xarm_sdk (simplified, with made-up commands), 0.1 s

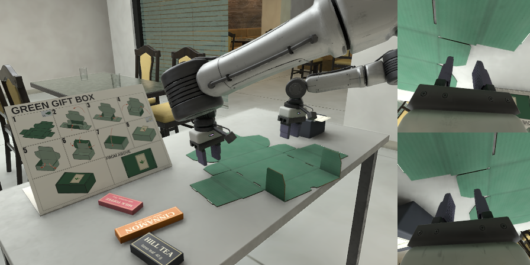R 602 -97 52, -1 10 -99, -9 99 10, 42. L 570 268 52, 1 -10 -99, -9 99 -10, 42. Base. Camera -226 707 458, 84 -43 -33, -46 -89 -3
right.set_servo_cartesian([602.0, -97.3, 52.2, 174.2, 0.2, -174.7])
right.set_gripper_position(381)
left.set_servo_cartesian([570.3, 268.3, 52.5, -174.1, 0.0, -174.8])
left.set_gripper_position(376)
base.move(0.0, 0.0, 0.0)

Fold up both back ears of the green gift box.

right.set_servo_cartesian([596.2, -96.6, 19.6, 176.1, 0.3, -175.6])
left.set_servo_cartesian([570.5, 268.4, 19.8, -176.1, 0.3, -175.8])
base.move(0.0, -0.1, 0.0)
